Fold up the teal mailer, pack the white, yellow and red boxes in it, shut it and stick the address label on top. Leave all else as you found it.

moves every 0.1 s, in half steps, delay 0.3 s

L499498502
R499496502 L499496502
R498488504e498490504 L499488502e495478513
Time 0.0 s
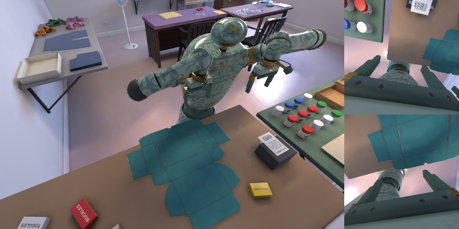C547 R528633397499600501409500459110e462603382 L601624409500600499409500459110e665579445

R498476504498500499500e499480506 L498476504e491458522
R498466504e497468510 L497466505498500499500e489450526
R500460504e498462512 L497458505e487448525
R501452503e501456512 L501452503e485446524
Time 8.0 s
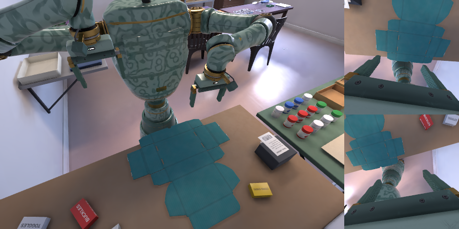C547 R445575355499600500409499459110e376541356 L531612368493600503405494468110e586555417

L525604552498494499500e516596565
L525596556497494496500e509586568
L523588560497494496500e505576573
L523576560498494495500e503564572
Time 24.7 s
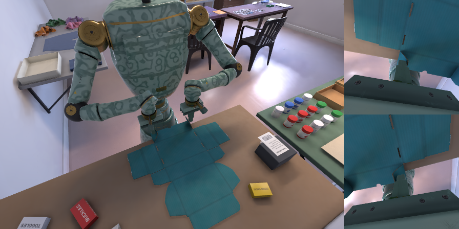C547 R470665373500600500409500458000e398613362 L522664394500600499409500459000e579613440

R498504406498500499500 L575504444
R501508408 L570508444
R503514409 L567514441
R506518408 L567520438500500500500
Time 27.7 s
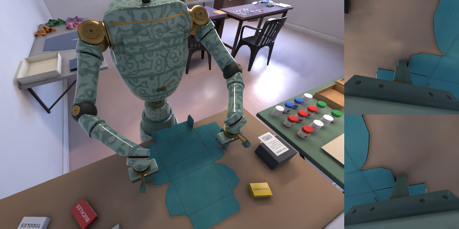C547 R469684318499600500409499458000e410611358 L563682358501600500409501459000e574611429

R510504507 L495506497
R518500514 L489502494
R522500514 L488502493
R514498507 L489502494
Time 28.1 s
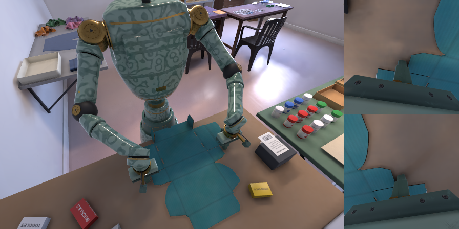C547 R469684319499600500409499458000e411611358 L563682358501600499409501459000e574611429

R509484505
R505466503
R514450507
R525444513
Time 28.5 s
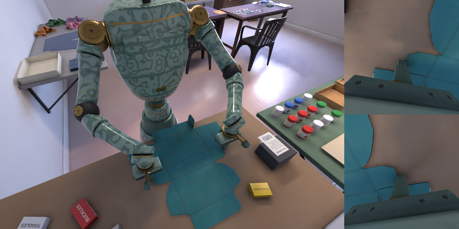C547 R472683321499600500409499458000e412612358 L562682358501600500409501459000e573611428

R536450517
R545462522
R558484526
R567504531
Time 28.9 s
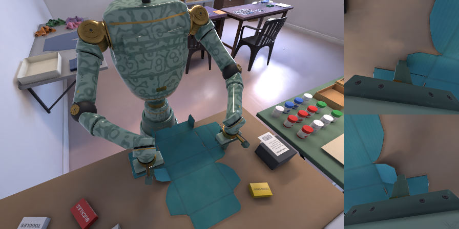C547 R476673322499600499409498458000e412609356 L562682358502600500409502459000e573611428

R564516529
R557522525501500498500
R547532522
R542540520
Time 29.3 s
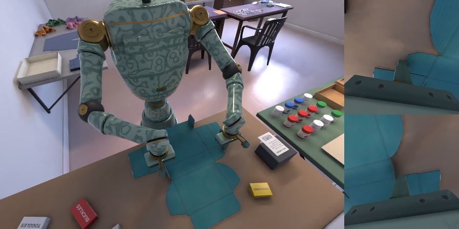C547 R488670327499600500409499458000e419608355 L562682358501600500409501459000e573611428

R529548513
R519548510 L492502498
R509532505 L488502496
L483498493
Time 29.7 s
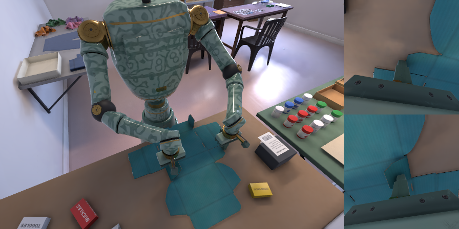C547 R498678332499600500409499458000e430610359 L562682358501600500409501459000e573611428

L481484492
L481466490
L472452485
L460446481
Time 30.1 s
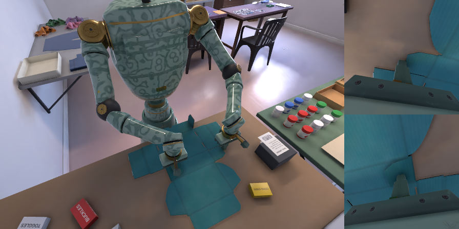C547 R499681333499600500409499458000e434612361 L562681358503600500409503459000e573611428

L451450477
L442464472
L437488469
L438512467498500504500
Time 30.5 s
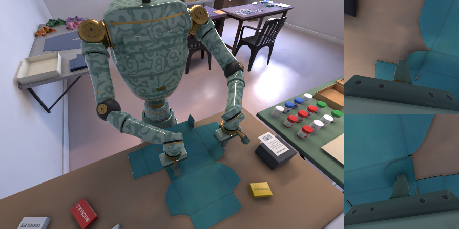C547 R499681333499600499409499458000e434612361 L558670356503600501409503459000e574609427

L443516470
L446522474
L453532478
L458542480
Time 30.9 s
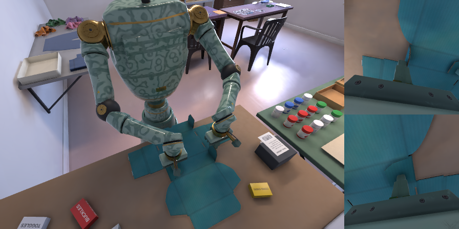C547 R499681333499600500409499458000e434612361 L545669350501600500409501459000e569608420

L472548485
L481548490
L491532495
hold
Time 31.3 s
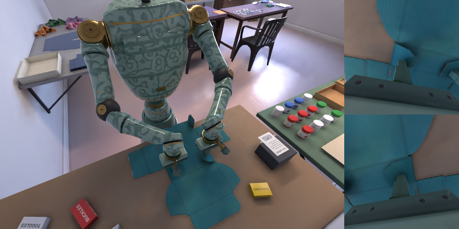C547 R499681333499600500409499458000e434612361 L535676346501600500409501459000e559610415

hold
hold
hold
R501506503 L500508500
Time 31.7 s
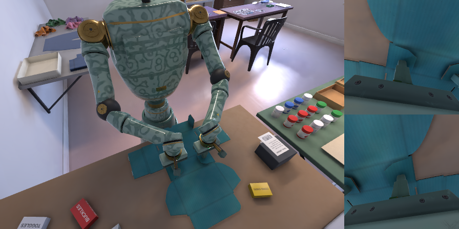C547 R499681333499600499409499458000e434612361 L534679345501600500409501459000e555611413

R490472497 L510474503
R475432491 L524434510
R454408480 L545408522
R442414476 L555414529
R458446480 L542446520
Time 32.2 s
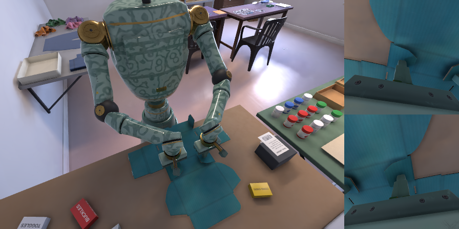C547 R498677332500600500409500458000e432612360 L535676346500600500409500459000e557611414

R483482493
R496496498
hold
hold
